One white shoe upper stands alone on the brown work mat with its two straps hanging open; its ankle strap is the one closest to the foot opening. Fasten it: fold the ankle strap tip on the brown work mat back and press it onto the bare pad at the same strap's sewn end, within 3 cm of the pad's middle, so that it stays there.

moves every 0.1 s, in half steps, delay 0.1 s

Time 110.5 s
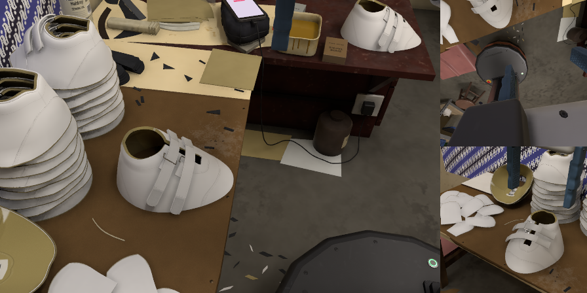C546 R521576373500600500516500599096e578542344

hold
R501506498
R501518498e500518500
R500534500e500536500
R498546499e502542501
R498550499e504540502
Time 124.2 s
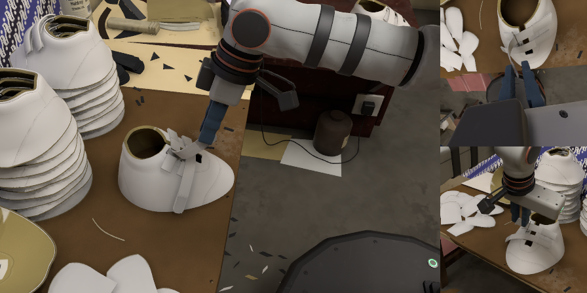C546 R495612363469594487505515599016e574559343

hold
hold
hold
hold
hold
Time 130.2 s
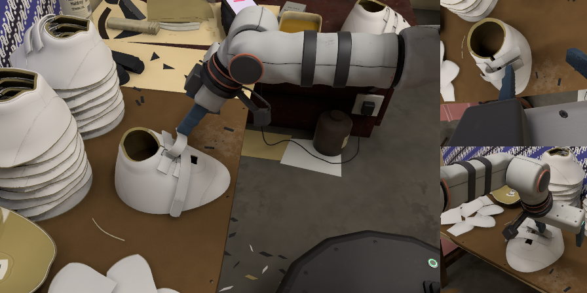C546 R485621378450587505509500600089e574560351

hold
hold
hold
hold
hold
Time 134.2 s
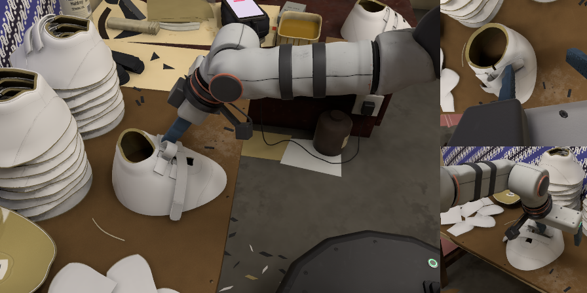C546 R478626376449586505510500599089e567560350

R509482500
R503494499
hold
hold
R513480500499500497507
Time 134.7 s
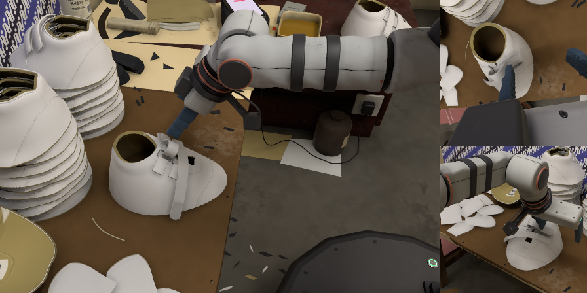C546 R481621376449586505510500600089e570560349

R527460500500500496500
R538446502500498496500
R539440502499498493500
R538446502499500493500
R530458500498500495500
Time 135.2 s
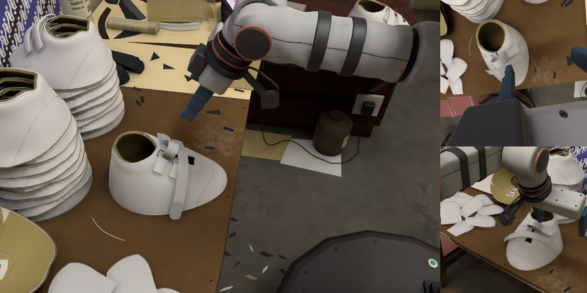C546 R488610377452588505510500600096e576560349

R516476499
R504494500499498497500
hold
hold
hold
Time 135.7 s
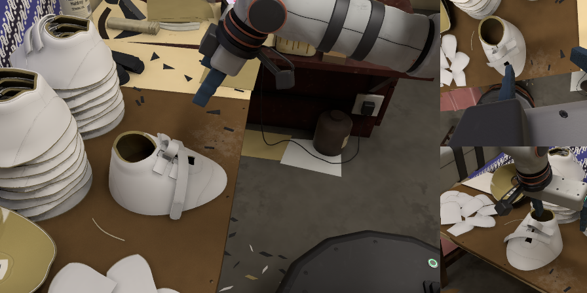C546 R492604377455589504509500600096e579560349

hold
hold
hold
hold
hold
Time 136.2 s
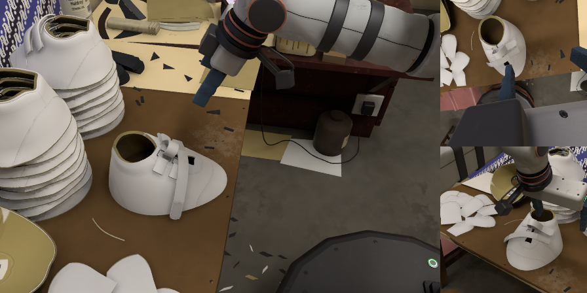C546 R492604377455589504509500600096e579560349

hold
hold
hold
hold
hold
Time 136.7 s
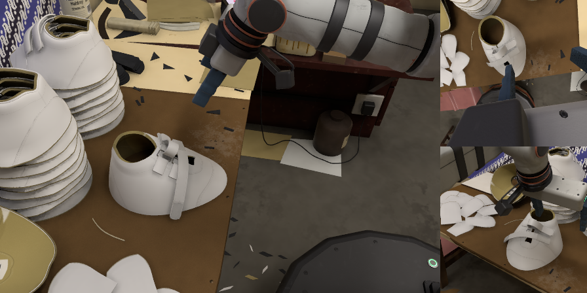C546 R492604377455589504509500600096e579560349

done
